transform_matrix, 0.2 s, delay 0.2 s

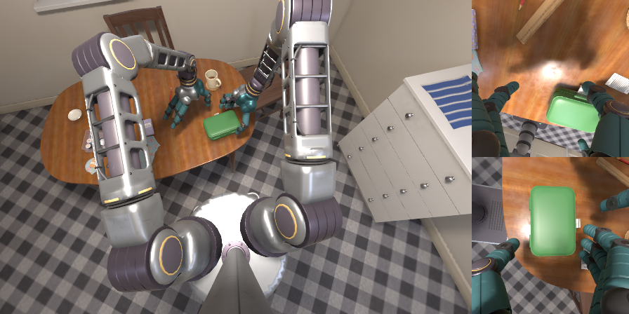R 667 -156 110, 1 43 -90, 99 13 8, 154, tips 0 -93 232, 37 90 235, 0 90 235, -37 90 235. L 765 54 119, -3 8 -100, 39 -92 -8, 159, tips 0 95 232, 37 -164 206, 0 -92 235, -37 -161 210. Camera 34 -15 1155, 35 -9 -93, -24 -97 0
right matrix: -0.152 0.988 0.015 0.667 0.894 0.131 0.429 -0.156 0.422 0.079 -0.903 0.110; gripper: 0.154; thumb: 0.000 -0.093 0.232; index: 0.037 0.090 0.235; middle: 0.000 0.090 0.235; ring: -0.037 0.090 0.235
left matrix: 0.920 0.391 -0.031 0.765 0.392 -0.917 0.077 0.054 0.001 -0.083 -0.997 0.119; gripper: 0.159; thumb: 0.000 0.095 0.232; index: 0.037 -0.164 0.206; middle: 0.000 -0.092 0.235; ring: -0.037 -0.161 0.210

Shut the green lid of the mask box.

right matrix: -0.152 0.988 0.016 0.665 0.894 0.130 0.429 -0.157 0.422 0.079 -0.903 0.102; gripper: 0.155; index: 0.037 0.091 0.235; middle: 0.000 0.091 0.235; ring: -0.037 0.091 0.235
left matrix: 0.920 0.391 -0.031 0.765 0.393 -0.916 0.077 0.054 0.002 -0.083 -0.997 0.119; gripper: 0.160; middle: 0.000 -0.093 0.235; ring: -0.037 -0.165 0.205
